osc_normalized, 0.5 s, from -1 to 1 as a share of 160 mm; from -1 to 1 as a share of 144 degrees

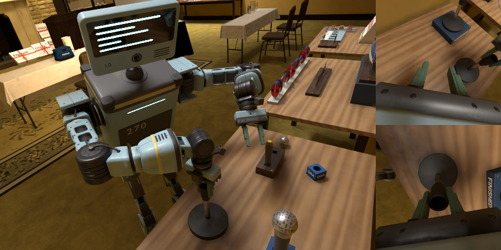R 509 11 952, 1 0 -100, 96 30 1, 34. L 518 246 1049, 61 -36 -70, -50 -87 0, 41. Base. Camera 1002 -315 1600, -73 43 -53, 56 82 -11

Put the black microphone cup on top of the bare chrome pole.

[-0.001, 0.005, -0.002, 0.002, 0.004, -0.436, 0.48, 0.000, 0.000, 0.000, 0.000, 0.000, 0.000, 0.25, 0.000, 0.000, 0.000]
